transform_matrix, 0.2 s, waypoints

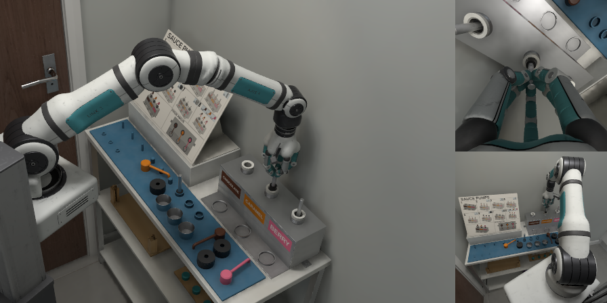R 605 -394 223, -1 1 -100, 62 79 0, 7, tips 0 -10 146, 10 -3 146, 7 9 145, -7 9 146, -10 -4 145. Base. Camera -564 -906 1330, 66 39 -64, 57 -82 9
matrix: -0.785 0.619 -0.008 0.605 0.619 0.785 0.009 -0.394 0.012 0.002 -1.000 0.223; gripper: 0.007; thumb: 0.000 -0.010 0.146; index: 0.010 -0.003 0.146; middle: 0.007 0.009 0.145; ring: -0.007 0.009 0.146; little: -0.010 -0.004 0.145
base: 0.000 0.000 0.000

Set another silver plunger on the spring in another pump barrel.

matrix: -0.785 0.619 -0.007 0.604 0.619 0.785 0.008 -0.393 0.011 0.002 -1.000 0.208; gripper: 0.000; thumb: 0.000 0.002 0.138; index: -0.011 0.001 0.132; middle: -0.004 -0.005 0.134; ring: 0.005 -0.006 0.134; little: 0.006 0.002 0.134
